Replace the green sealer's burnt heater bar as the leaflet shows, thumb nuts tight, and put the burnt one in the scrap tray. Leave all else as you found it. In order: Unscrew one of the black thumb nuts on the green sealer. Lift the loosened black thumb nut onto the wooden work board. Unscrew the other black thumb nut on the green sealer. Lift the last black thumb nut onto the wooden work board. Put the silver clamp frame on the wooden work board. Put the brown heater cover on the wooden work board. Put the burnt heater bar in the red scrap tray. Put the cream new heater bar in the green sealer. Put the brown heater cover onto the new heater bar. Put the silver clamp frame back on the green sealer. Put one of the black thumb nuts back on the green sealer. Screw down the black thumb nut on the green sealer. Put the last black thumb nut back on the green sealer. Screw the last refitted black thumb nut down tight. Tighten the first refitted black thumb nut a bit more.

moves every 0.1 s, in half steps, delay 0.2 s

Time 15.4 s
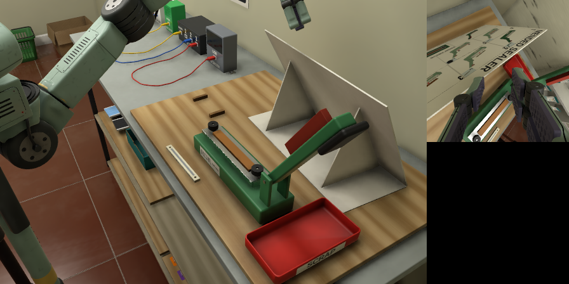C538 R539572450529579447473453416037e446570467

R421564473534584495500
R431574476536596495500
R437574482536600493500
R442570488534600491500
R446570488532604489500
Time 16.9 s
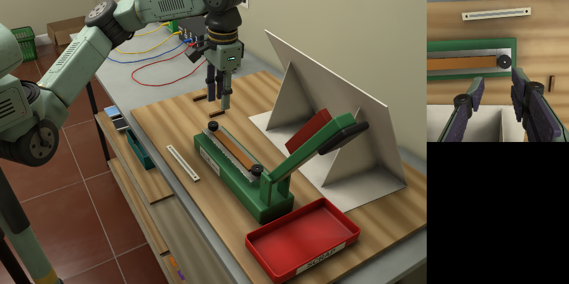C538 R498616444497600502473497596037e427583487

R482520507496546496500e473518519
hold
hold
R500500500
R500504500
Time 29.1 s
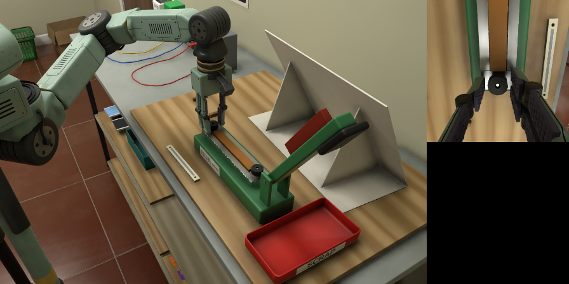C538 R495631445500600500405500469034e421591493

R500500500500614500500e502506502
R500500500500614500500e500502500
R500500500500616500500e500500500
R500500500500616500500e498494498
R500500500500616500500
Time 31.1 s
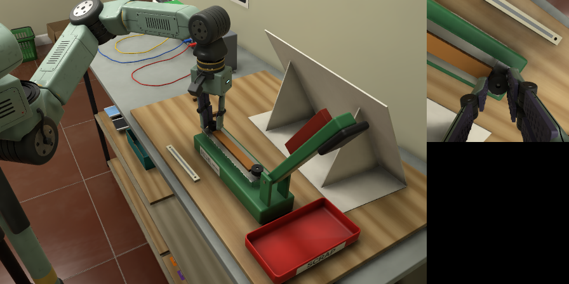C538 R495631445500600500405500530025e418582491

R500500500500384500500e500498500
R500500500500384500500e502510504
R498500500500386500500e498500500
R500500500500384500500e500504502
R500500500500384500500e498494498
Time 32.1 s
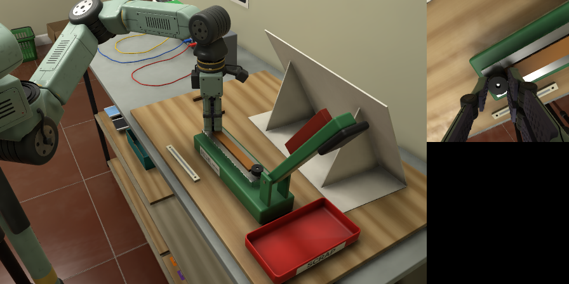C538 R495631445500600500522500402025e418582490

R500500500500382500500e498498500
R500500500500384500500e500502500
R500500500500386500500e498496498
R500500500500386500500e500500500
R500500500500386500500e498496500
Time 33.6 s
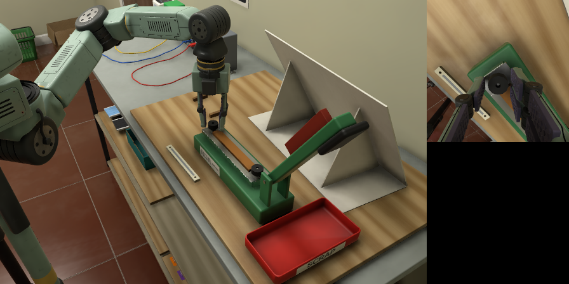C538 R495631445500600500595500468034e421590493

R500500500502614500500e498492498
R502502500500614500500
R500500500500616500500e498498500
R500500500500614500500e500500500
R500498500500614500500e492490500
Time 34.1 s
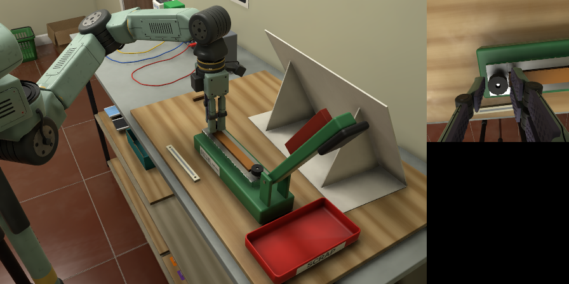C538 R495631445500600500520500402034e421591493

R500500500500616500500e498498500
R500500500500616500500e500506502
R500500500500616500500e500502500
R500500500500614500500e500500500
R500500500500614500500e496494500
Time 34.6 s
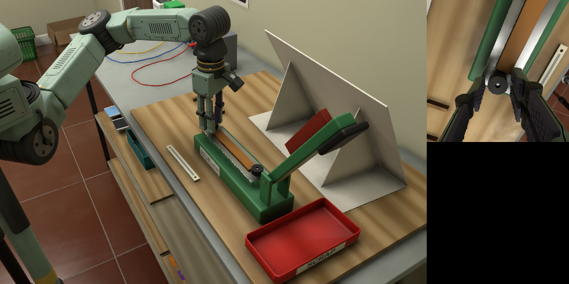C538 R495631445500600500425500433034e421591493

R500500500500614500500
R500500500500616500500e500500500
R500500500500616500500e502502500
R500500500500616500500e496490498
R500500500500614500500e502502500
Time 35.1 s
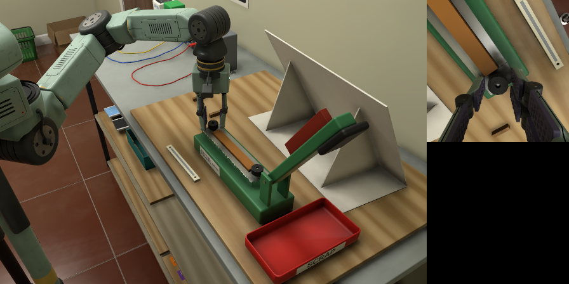C538 R495631445500600500405500531034e421591493

R500500500500616500500e500500500
R500500500500616500500e502502500
R500500500500610500487e502498498
R500500500500590500500
R500500500500568500500
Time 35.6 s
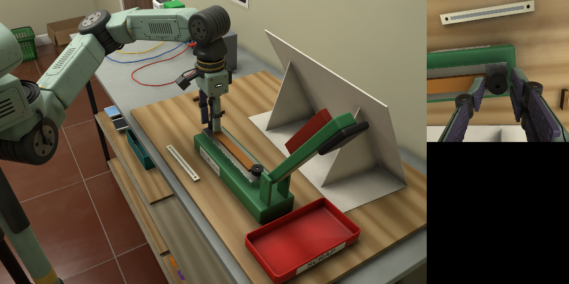C538 R495631445500600500478500597034e421591493

R500500500500536500500
hold
hold
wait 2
R500500500500454500500
R500500500500408500500
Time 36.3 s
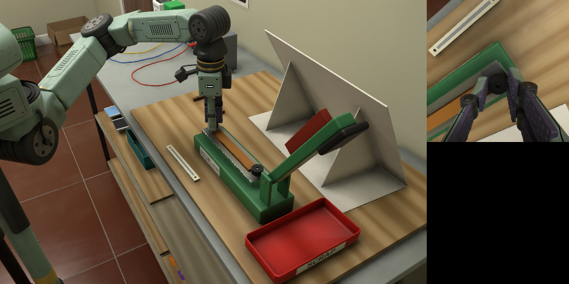C538 R495631445500600500509500600025e422593493

R500500500500386500500e482450489
R500500500500384500500
R500500500500386500500
R500500500500386502500e496484494
R500500500500386500500e498494498
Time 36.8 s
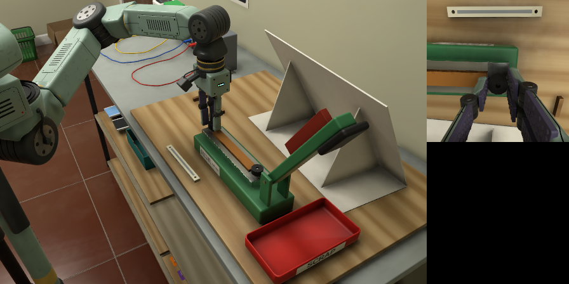C538 R495631445500600500432500573025e418582491

R500500500500386500500e500504502
R500500500500384500500e500500500
R500500500500386500500e502506502
R500500500500384500500e498498500
R500500500500384500500e500502502
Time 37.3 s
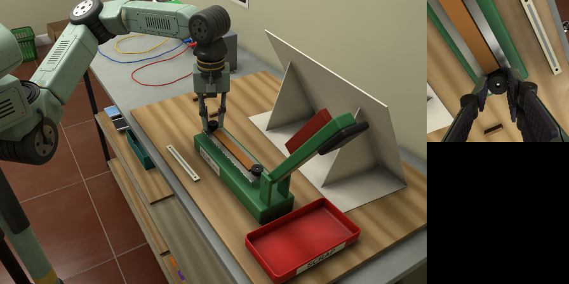C538 R495631445500600500402500478025e418582491

R500500500500386500500e498496500
R500500500500386500500e500500500
R500500500500386500500e498496498
R500500500500382500500e500502500
R500500500500384500500e502506502
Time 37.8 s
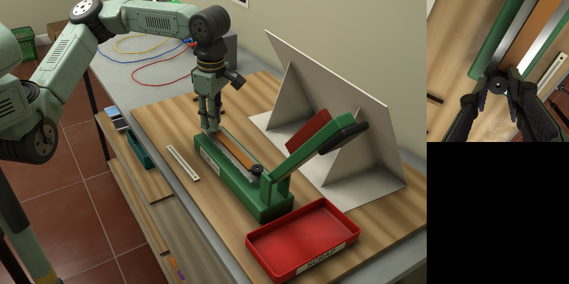C538 R495631445500600500469500405025e418582490

R500500500500384500500e500502502
R500500500500384500500e500500500
R500500500500386500500e498496498
R500500500500386500500e500500500
R500500500500386500500e498498500
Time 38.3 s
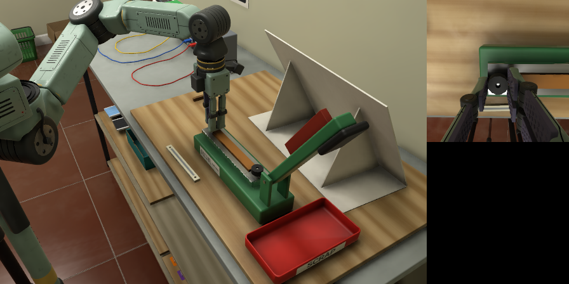C538 R495631445500600500567500426025e418582490

R500500500500386500500e500508504
R500500500500384500500e498496498
R500500500500386500500
R500500500500398500510e496490496
R500500500500456500508e508520508
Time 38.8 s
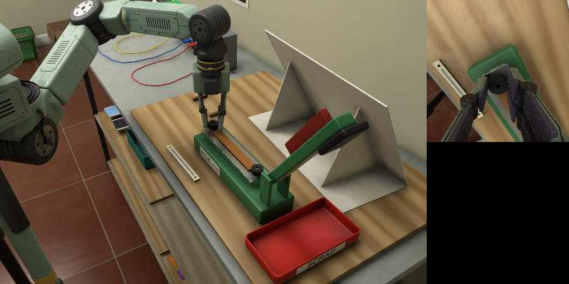C538 R495631445500600500598500521025e417579490

R500500500500520500500
R500500500502574500500
R500500500502602500500
R500502500500612500500e520546509
R500502500500614500500e510528506
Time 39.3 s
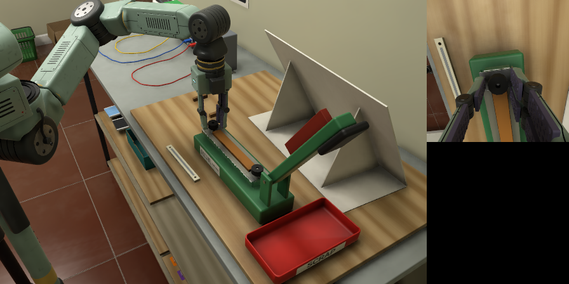C538 R495631445500600500598500519034e419586492

R500500500500614500500e504510502
R500498500500614500500e506506500
R500500500500616500500e500500500
R500502500500614500500e500500500
R500500500500614500500e498492498
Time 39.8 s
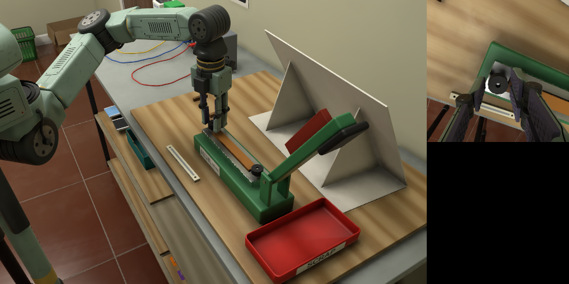C538 R495631445500600500566500424034e421590493

R500500500500614500500
R500500500500612500500e498498500
R500500500500614500500
R500498500500614500500e498492498
R500500500500616500500
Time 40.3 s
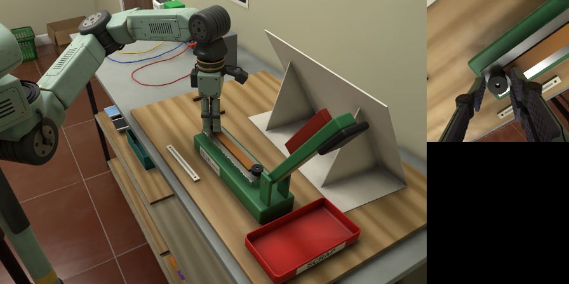C538 R495631445500600500469500405034e421591493

R500500500500616500500e498498500
R500502500500614500500e500500500
R500500500500614500500e498492498
R500500500500614500500e500500500
R500500500500614500500e496496500
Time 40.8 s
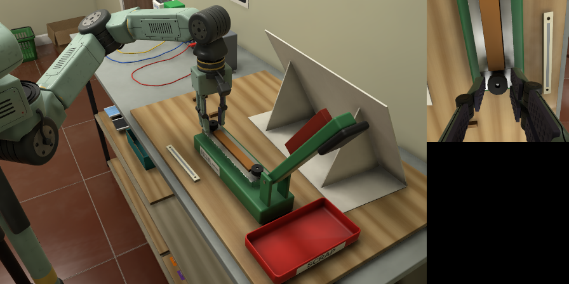C538 R495631445500600500402500479034e421590493

R500500500500614500500e500500500
R500500500500614500500e502506502
R500500500500616500500e500500500
R500500500500614500500e500500500
R500498500500610500488e498492498
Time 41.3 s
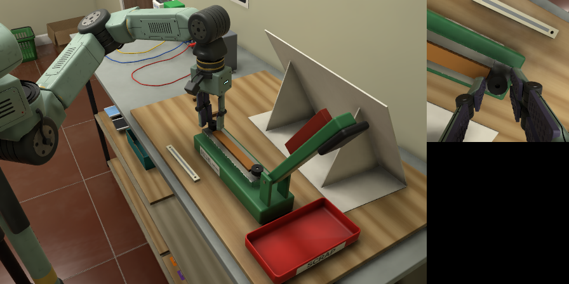C538 R495631445500600500433500574034e421590493

R500500500500592500500
R500500500500568500500
R500500500500536500500
hold
R500500500500502500500
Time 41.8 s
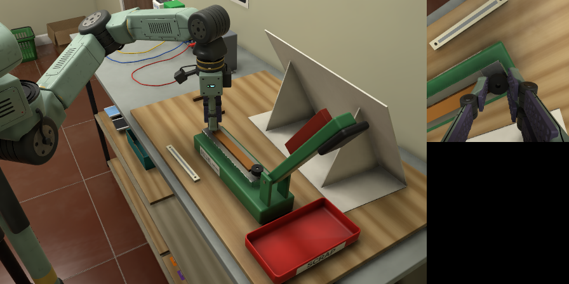C538 R495631445500600500507500600026e421592493

hold
hold
R500500500500454500500
R500500500500406500500e488462490
R500500500500384500500
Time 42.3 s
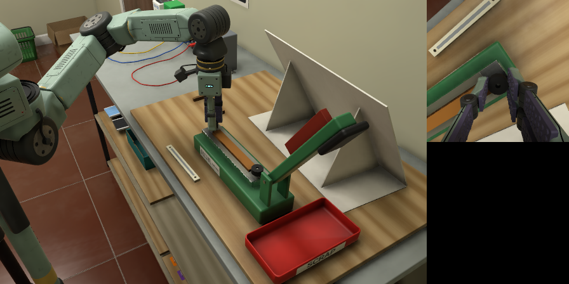C538 R495631445500600500498500600026e421591493

R500500500500386500500
R500500500500386500500
R500500500500386500500e494482494
R500500500500386500500e502506502
R500500500498386500500e502506502
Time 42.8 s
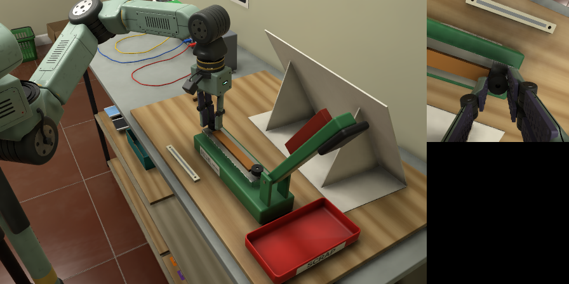C538 R495631445500600500413500549026e417581490

R500500500498386500500e500504502
R500500500500386500500e498498500
R500500500500386500500e500500500
R500500500500386500500e498498500
R500500500500386500500e502506502
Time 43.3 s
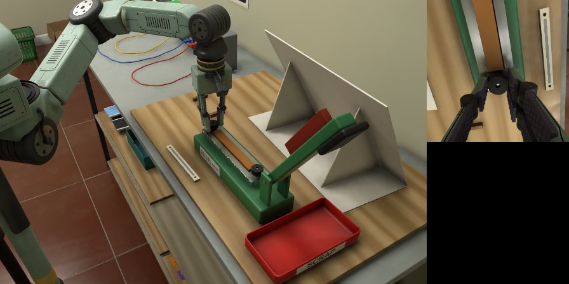C538 R495631445500600500414500449026e418582490

R500500500500386500500e498498500
R500500500500386500500e500504502
R500500500500384500500e498494498
R500500500500384500500e500502500
R500500500500384500500e500500500
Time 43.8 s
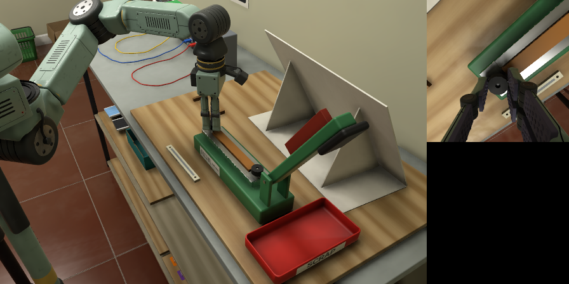C538 R495631445500600500500500400026e418582490

R500500500500384500500e502506502
R500500500500386500500e498496500
R500500500500386500500e500500500
R500498500500386500500e498494498
R500498500500388500500e500500500
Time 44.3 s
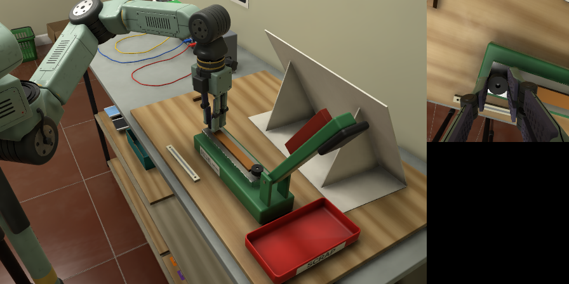C538 R495631445500600500587500451026e418582490

R500498500500386500500e498494498
R500496500500386500500e500500500
R500498500500392500500
R500500500500432500500
R500500500500472500500
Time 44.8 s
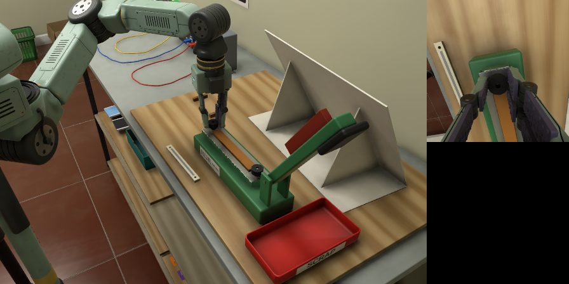C538 R495630445500600500588500547026e417580490

R500500500
hold
R500498500
R500488500
R498476500500506500500e502498498
R490466504500534500500e496506504
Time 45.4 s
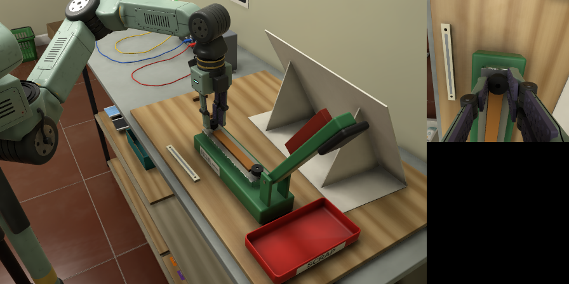C538 R495630445500600500582500558026e416578489

R478464509500566500500e490518512
R463470519500588502500e479530521
R451484524500598502500e471544527
R445500530500602502500e457536525
R445514530500602502500e449526522
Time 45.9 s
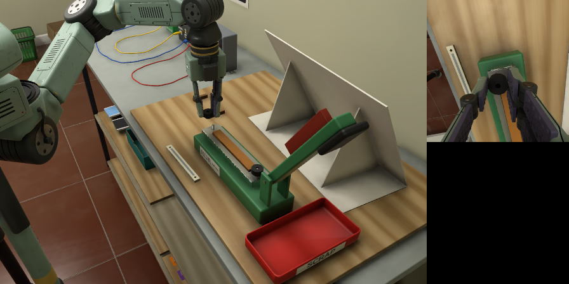C538 R489622448500600500599500512026e412584493

R449522530500602502500e440514516
R451530528502602500500e436508510
R453536528500604500500e436512510
R455540527500604500500e438514508
R457544525500604502500e438508504
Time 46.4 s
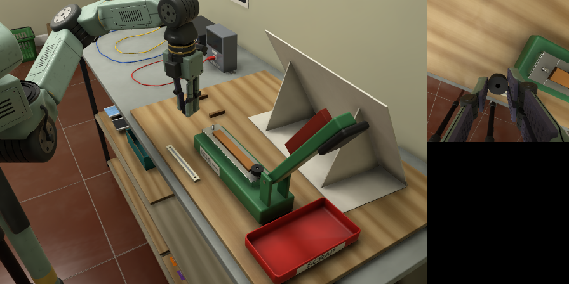C538 R475627455500600501569500428026e397589497

R459548525500604500500e442520504
R463548523500602500500e448524504
R465550521498602500500e454536505
R472548515500592500500e460526503
R482546511500580500500e474524503
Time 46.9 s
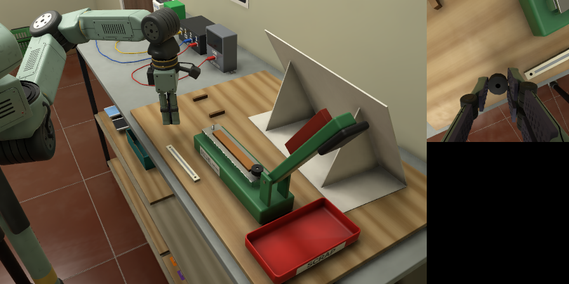C538 R465639462500600500482500402026e382595498

R490534506500550500500e490522502
R496520502
R500508500500502500500
hold
hold
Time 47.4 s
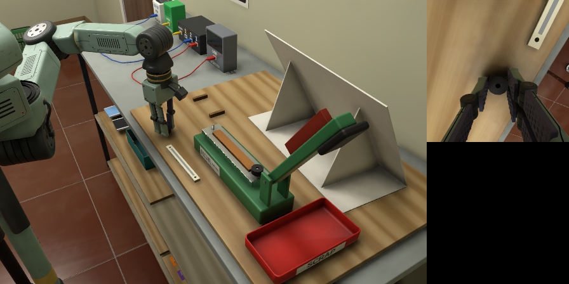C538 R461648464500600499440500420026e378600499

R500500500
R500500500500500500511
hold
hold
hold
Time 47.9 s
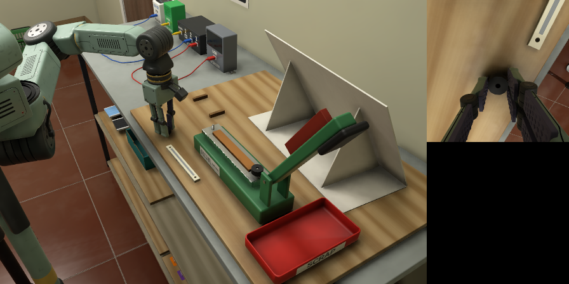C538 R461648464500600500440500420030e379600499

R500498500
R500488500
R502474498500504500500
R510460488500524500500
R521452477502548500500e534464495
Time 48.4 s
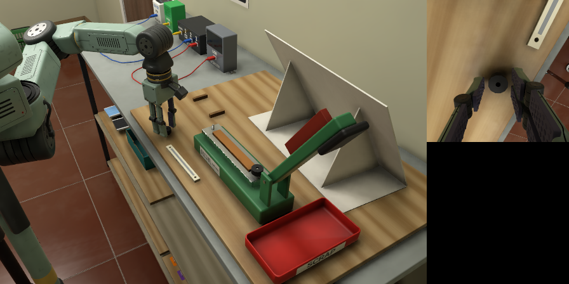C538 R461646464500600500439500421037e379598499

R539446459502572502500e560450492
R552444442502586502500e586460493
R562448432500594502500
R564458430500594502500
R566470426500596500500e607486480
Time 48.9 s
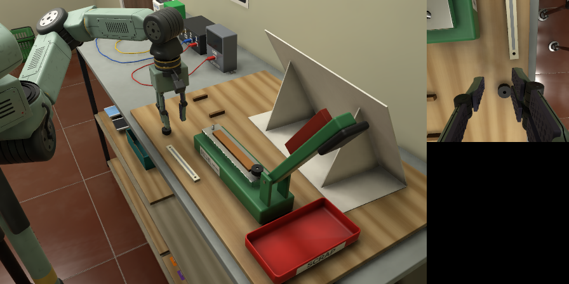C538 R472632452500600501404500474037e397590497

R570476424498596500500e599476471
R570480424498594500500e603488467
R572484424498596500500
R570490424500594500500
R571492422500596498500e590490447
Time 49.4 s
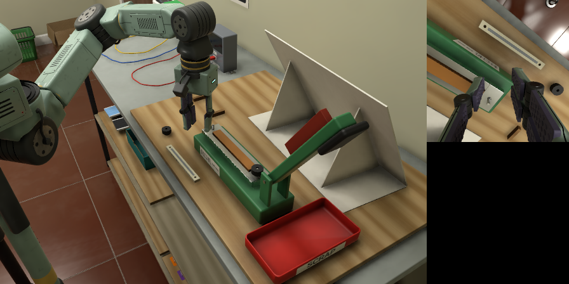C538 R490625432499600501418499557037e426588490

R572494426498594498500e580486443
R574496426498594498500e584502441
R576500426498594498500
R572504428500592498500
R560506438500578498500
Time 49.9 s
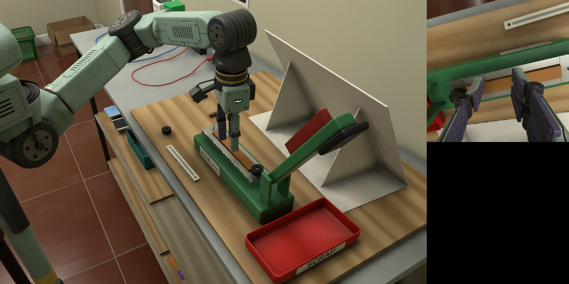C538 R509624412499600500490500599037e450588475

R548506452500560498500
R527504477500532498500
hold
hold
hold
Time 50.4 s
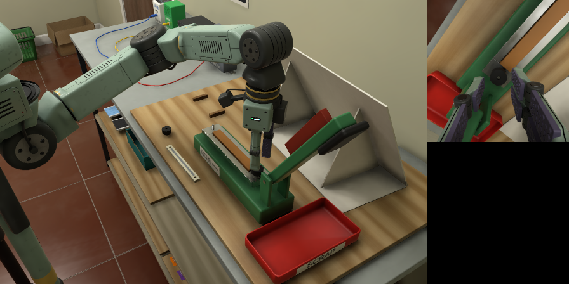C538 R519625402499600501534500594037e460591464

R500514500
R500528500e492498508
R500534502e488488508
R500528502500500500481e490494508
R500518500e498504504
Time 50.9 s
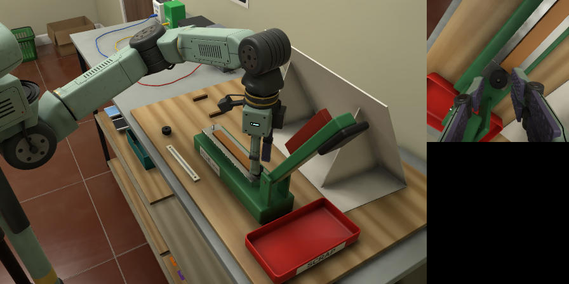C538 R519629402500600501533499594037e459590465

Re498502502
R500502500
hold
hold
hold
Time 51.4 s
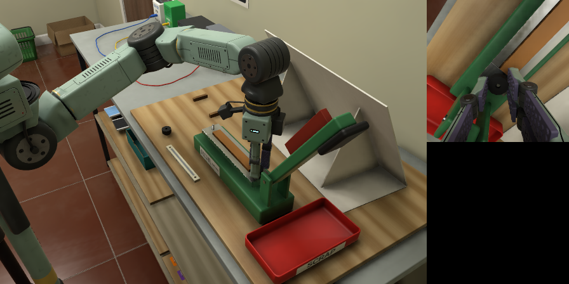C538 R519632402500600500533500594025e459590466

hold
R500500500500454500504
R500500500500408500500
R500500500500386500500
R500500500500384500500
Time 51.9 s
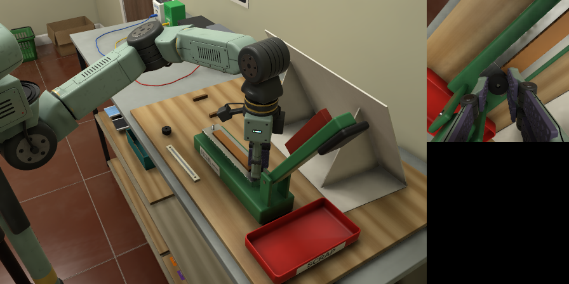C538 R519632402500600500503500600025e458588466

R500500502500386500500
R500500502500388500500
R500500502500384500500e496494502
R500500500500386500500
R500500500500384500500e498498502
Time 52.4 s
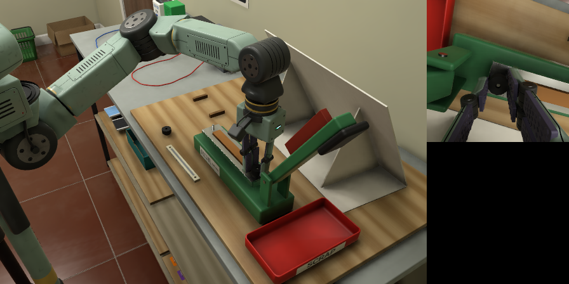C538 R519632402500600500415500553025e456583465

R500500500500386500500e498502502
R500500502500388500500e496498502
R498500500500384500500e500504502
R498500500500384500500
R498500500500384500500e502506502
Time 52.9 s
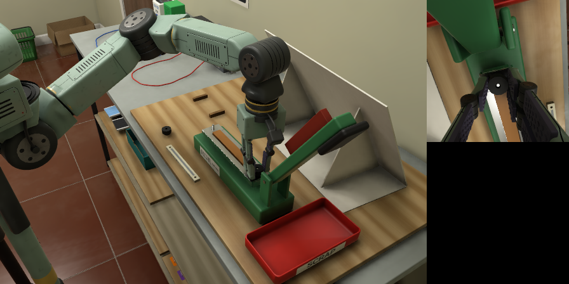C538 R519632402500600500412500453025e456582465

R498500500500386500500
R498500500500388500500e502504500
R498500500500386500500e502504500
R498500500500384500500e500500500
R498500500500386500500e502504500
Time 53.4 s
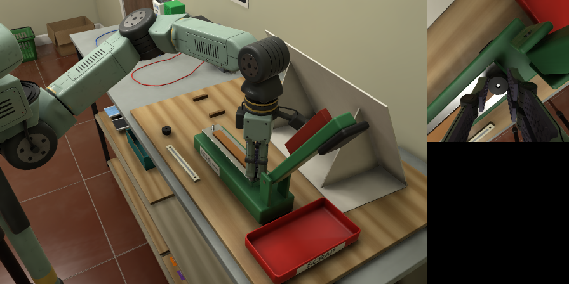C538 R519632402500600500497500400025e455582465

R500500500500386500500
R500500500500384500500e504506500
R500500500500384500500
R500500500500384500500e502506502
R500500500500386500500e502504500
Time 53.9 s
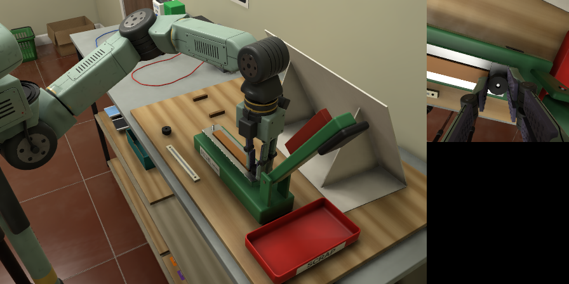C538 R519632402500600500585500447025e455582465

R500500500500384500500
R500500500500398500510
R500500500500456500509
R500500500500520500500
R500500500500574500500e510528508
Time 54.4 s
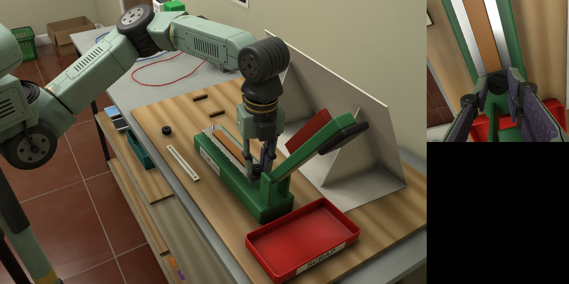C538 R519631402500600500596500528029e454579464

R500500498500602500500
R500502500500612500500
R500500500500616500500
R500500500500616500500
R500500500500614500500
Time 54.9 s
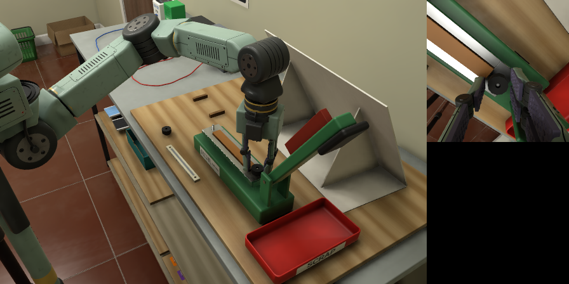C538 R519631402500600500583500445034e457586466

R500500500500616500500e512532502
R500500500500614500500e506514500
R500502500500614500500e500498498
R500500500502614500500
R500500500500616500500e500500500
